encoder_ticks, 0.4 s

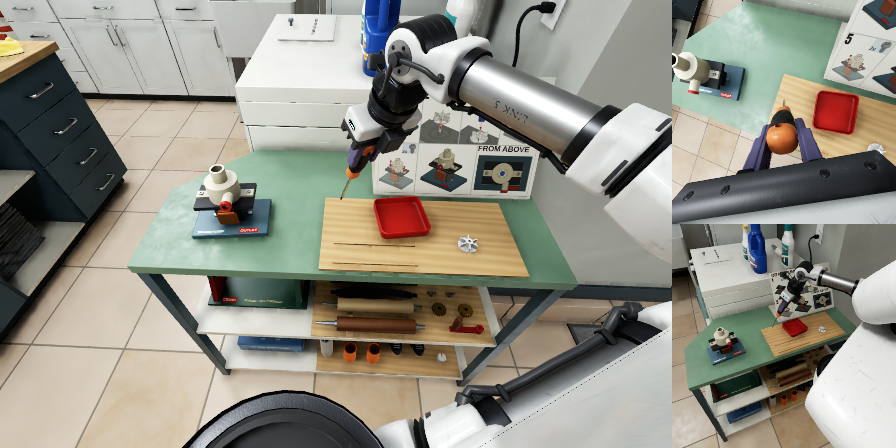R joints 100 110 -77 111 -68 70 10, 657 -265 247, 40 8 -92, 8 -100 -5, 31. Torso joints 600. Base. Head -24 48. Camera 242 -31 590, 61 -27 -74, -40 -92 0
3191,3303,1168,3311,1278,2847,2161,31,600,0,0,2048,1779,2594

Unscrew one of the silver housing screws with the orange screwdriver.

2956,3297,1215,3220,1197,3038,2527,22,600,0,0,2048,1780,2594
